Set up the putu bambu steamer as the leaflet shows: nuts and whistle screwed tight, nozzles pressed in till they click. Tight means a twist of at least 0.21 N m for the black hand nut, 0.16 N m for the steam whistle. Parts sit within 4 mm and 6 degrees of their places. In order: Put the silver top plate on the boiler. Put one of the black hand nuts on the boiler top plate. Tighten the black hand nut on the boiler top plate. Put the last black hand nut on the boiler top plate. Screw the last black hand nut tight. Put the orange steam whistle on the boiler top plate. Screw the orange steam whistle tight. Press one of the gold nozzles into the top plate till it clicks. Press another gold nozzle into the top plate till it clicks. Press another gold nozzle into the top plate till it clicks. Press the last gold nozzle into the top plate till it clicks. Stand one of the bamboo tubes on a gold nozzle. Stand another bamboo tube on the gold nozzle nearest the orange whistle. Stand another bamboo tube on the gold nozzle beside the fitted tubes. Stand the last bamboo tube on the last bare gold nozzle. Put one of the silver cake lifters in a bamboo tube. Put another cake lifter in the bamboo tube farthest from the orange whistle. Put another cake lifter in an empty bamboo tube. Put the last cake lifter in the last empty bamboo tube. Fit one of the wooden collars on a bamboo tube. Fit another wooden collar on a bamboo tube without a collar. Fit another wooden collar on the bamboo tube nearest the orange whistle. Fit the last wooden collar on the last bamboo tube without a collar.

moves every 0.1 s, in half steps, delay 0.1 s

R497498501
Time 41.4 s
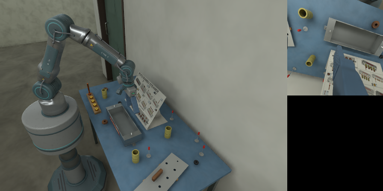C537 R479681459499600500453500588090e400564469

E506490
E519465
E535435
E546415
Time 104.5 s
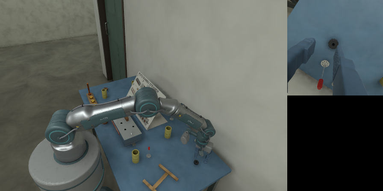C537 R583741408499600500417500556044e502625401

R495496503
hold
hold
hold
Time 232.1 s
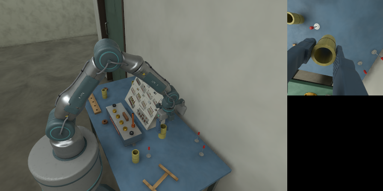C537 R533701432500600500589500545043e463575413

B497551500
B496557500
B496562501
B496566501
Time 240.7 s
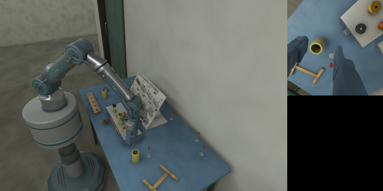C537 R488719429499600501548500588058e422592456

R513530462498490496500
R505514482497494497500
R500504496
hold
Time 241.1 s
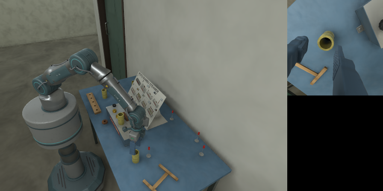C537 R492727420500600500539500592058e426600450

hold
R498504501
R498514501
R496528502
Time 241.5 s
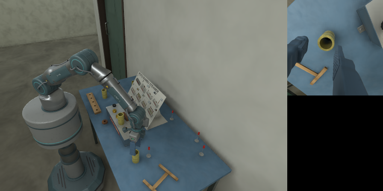C537 R492728419500600499539501592058e426600450

R496540502502500499500
R496548502
R498546501
R498532501
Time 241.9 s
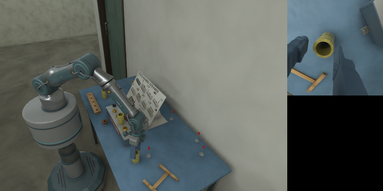C537 R492738420500600500539500592058e429606449

R498518501
R495508498
R494504496
R494500496
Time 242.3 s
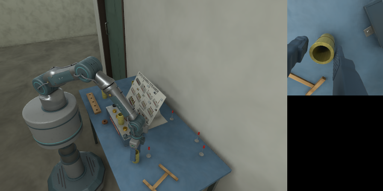C537 R492742419500600500539500592058e430609448

hold
hold
R498496501500500500460
R498496501500500500460
R498498501500500500460
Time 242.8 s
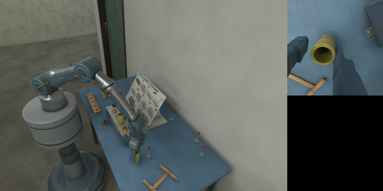C537 R491742419500600500539500592058e430609448

R498498501500500500460
R496498502500500500490
R496498502500500500490
R496496502500500500490
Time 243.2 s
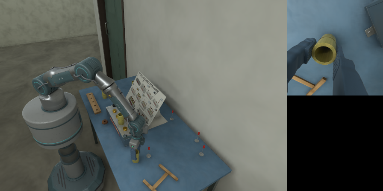C537 R491742419500600500539500592043e430610448

R498490501
R498480501
R498462501
R496448502
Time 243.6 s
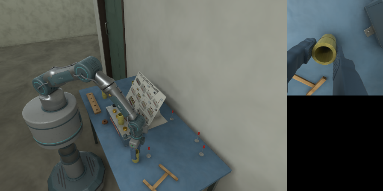C537 R492741419500600500539500592042e430609448

R496450502
R498462501
R498480501
hold
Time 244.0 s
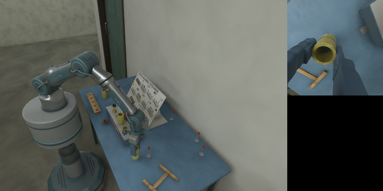C537 R491732419500600500539500592042e427603449

hold
R493482509
R486464523
R479442544
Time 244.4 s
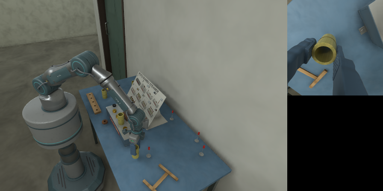C537 R491730419500600500539500592042e426602450

R474428561500498500500
R469424574
R463432583501498502500
R461452592501496502500
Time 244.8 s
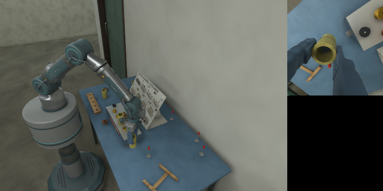C537 R486717431500600500539500592042e419588458

R459472599
R457488602
R458500599502498499500
R463516586
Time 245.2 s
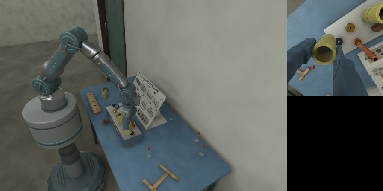C537 R478710452500600499537501593042e412578470

R471526567503498501500
R481526544501498502500
R488518524
R491506510
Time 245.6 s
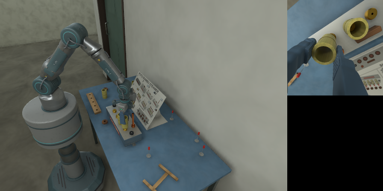C537 R472715466500600500535501593042e412577476

hold
R498496501
hold
hold
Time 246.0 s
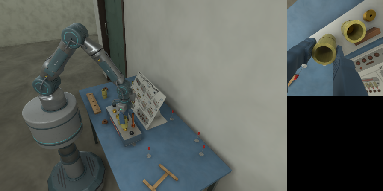C537 R472716467500600500535500594042e412577477

R498500501
R498504501
R500508500
R500510500
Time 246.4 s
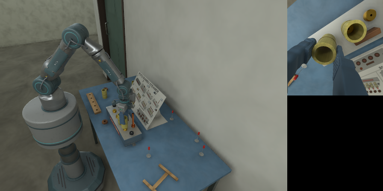C537 R472717467500600500535500594042e413577477

R498508501
R498504501
R498504501
R498508501
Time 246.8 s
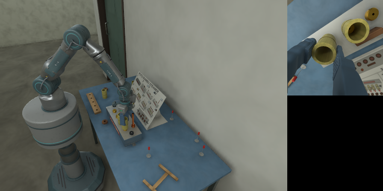C537 R472719467500600500535500594042e415579476

R498512501
R496514501
R496514501
R496512501
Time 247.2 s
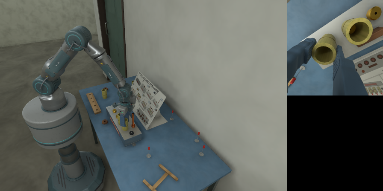C537 R472722467500600500535500594042e416580476

R498506501
hold
hold
R498500501502500499510
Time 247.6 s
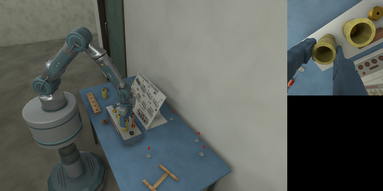C537 R472724467500600500535500594042e417581476

R498500501502500499509
R498500501499500498500
R498500501
R497494503
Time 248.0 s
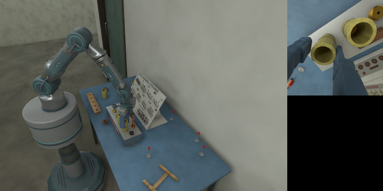C537 R472724467500600500535500594052e418581476

R498490505
R500480504
R499470503
R496452501
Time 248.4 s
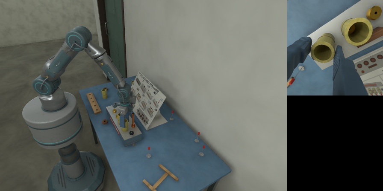C537 R472722468500600500535500594052e416580476

R496430501
R496418506
R490420514
R482442532501502502507
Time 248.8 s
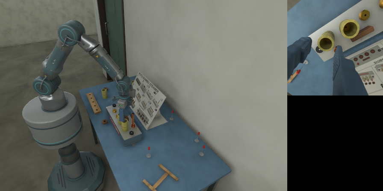C537 R472707469501600500535500594052e408573478

R472474556501504502500
R462500575500506500500
R456514591500506500500
R452520598500506500500
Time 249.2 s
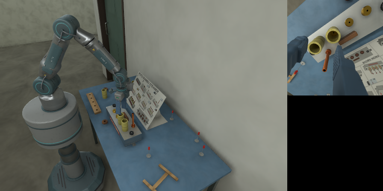C537 R466703481500600499539500592059e401568483

R451520599502506499500
R451520598503506501500
R451520599503508501500
R450522601502508499500
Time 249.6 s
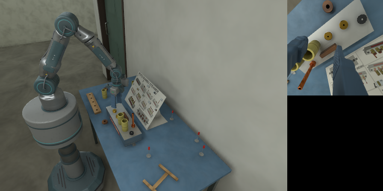C537 R456708502500600499543501590059e399567493

R449522601502506499500
R450522600503506501500
R452522599503508501500
R451520599503508501500
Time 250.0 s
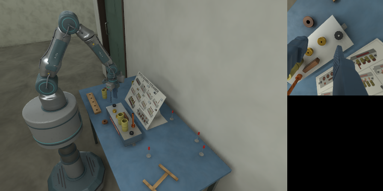C537 R446713524500600499548500588059e397568504

R450520599503506501500
R450522598501506502500
R452522600501506502500
R451522600503506501500
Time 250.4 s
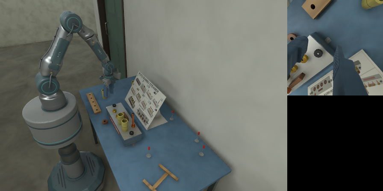C537 R436718545500600499552501585059e396570517

R451520599503508501500
R451522598503508501500
R454522600503506501500
R455520594503506501500
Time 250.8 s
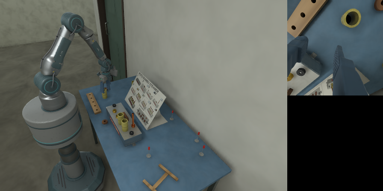C537 R425723566500600499557501582059e393575531

R460518582503506500500
R468514562503504500500
R480510540
R490504520
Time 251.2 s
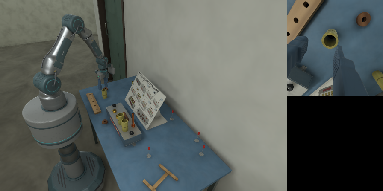C537 R417727582500600499560501580059e389580542

R498500507
hold
hold
hold
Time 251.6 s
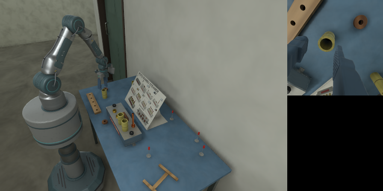C537 R417727584500600500560500580059e389581544

hold
hold
R501496494
hold
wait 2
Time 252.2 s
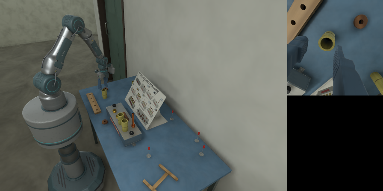C537 R417727584500600500560500580059e389581543

R499500498
R499502498
R500512500
R500522500
R500534500
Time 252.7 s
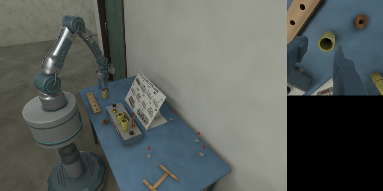C537 R417729584500600500560500580059e389582544

R499542498
R500542497
R500536497
R500526497
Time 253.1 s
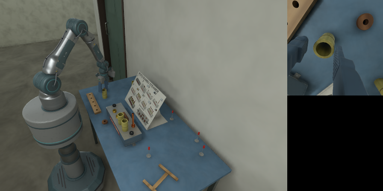C537 R417738584500600500560500580059e392588549

R499514498
R496506495
R494502492
hold
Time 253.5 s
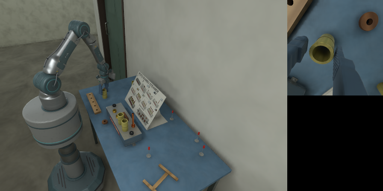C537 R417742584500600500560500580059e394591551

hold
R499498498
R499498498500502500460
R500498497500502500460
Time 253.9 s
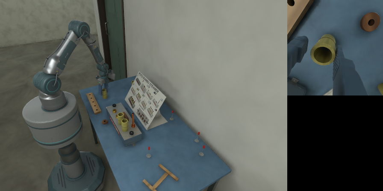C537 R417742584500600500560500580059e394591551

R500498497500500500460
R500498497500500500460
R499498498500500500490
R499498498502500499490
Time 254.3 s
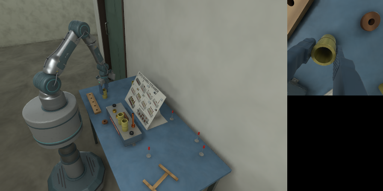C537 R417742583500600500561501580044e394591551

R499492498502500499490
R498486497
R498472497
R499456496
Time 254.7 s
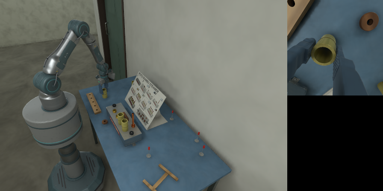C537 R417741584500600500561500580044e393590551

R500450497
R499456496
R499472498
R499488498
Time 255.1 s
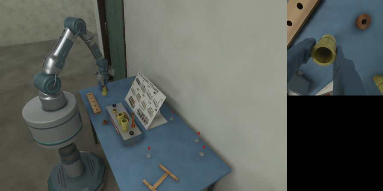C537 R417732583500600500561500580044e390584546

hold
hold
hold
R503490488
R509482476
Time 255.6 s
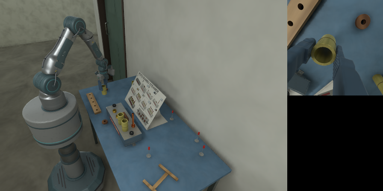C537 R417731583500600500561500580044e390583545

R519472455
R527464437
R533460422498502501500
R539460413
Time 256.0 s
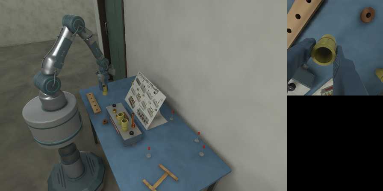C537 R421726575500600501560499580044e391578538

R540460408499502498500
R542460407499502498500
R541460407497502500500
R541462407497502500500
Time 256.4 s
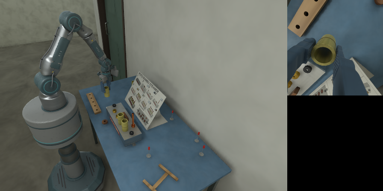C537 R429718557500600501562499579044e392571524

R541462407497502500500
R542466405499504498500
R543476404
R542486403497502500500
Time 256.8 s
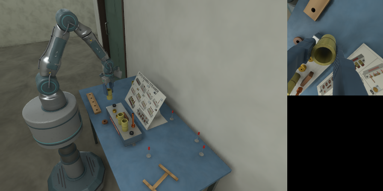C537 R438710537500600501563499577044e392566511

R545492403497502500500
R544498403497502500500
R541504403497502500500
R541512408
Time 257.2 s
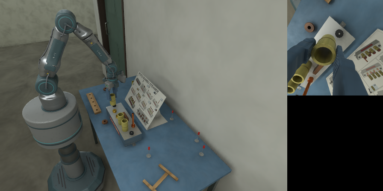C537 R448709517499600501564500577044e396566500

R536522422499502498500
R528530440
R517524462
R507516481
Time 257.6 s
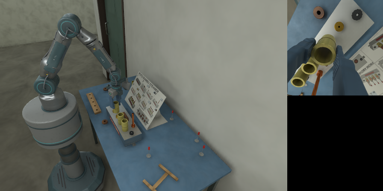C537 R456714500499600501565500576044e403570493

R500506494
hold
R497498500
hold
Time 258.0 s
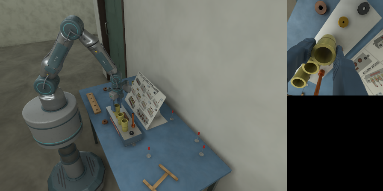C537 R457716497500600500565500576044e405571492

hold
hold
R497496503
R495496504
R495498504
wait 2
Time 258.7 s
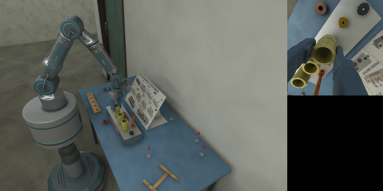C537 R457716498500600500565500576044e405571492

hold
R498500501
R498504501
R500508500
R500512500
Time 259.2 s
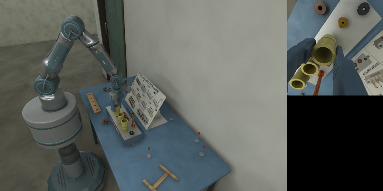C537 R457717498500600500565500576044e406571492

R500510500
R497506500
R497506500
R496508501
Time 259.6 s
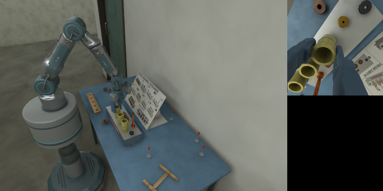C537 R457719498500600500565500576044e408573492

R498510501
R498514501
R497516500
R497514500
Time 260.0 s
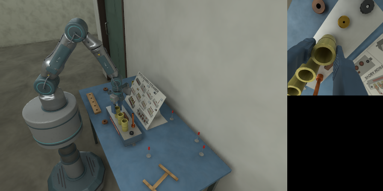C537 R457723498500600500565500576044e410575493

R497506500
R497502500499500498500
hold
hold
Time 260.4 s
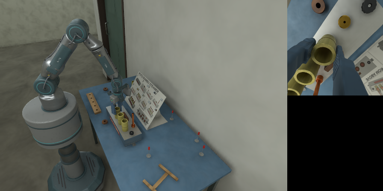C537 R457724498500600500565500576044e412576493

R497502500500500500510
R497502500500500500507
hold
hold
R497498503
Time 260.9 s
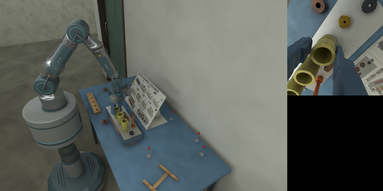C537 R457724497500600500565500576051e412576493

R498492504
R501486504
R500476503
R498464501
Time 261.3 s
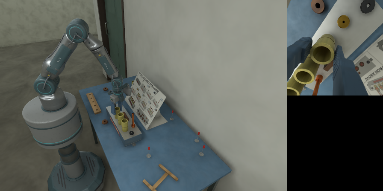C537 R458723498500600500565500576051e411575493

R497440503
R495420507500502500507
R493412522
R493416541500502500500
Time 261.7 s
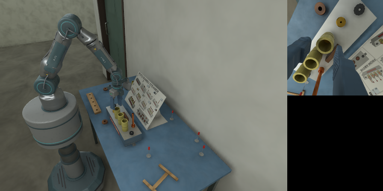C537 R457709499500600500566500575058e402569493

R493436568500504500500
R491460589500506500500
R491482603501508501500
R492492609501508501500
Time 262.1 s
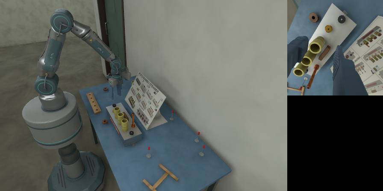C537 R456698514500600499569500573058e392564497

R495498610501508501500
R501500612501508499500
R504500610503510500500
R509500610503510500500
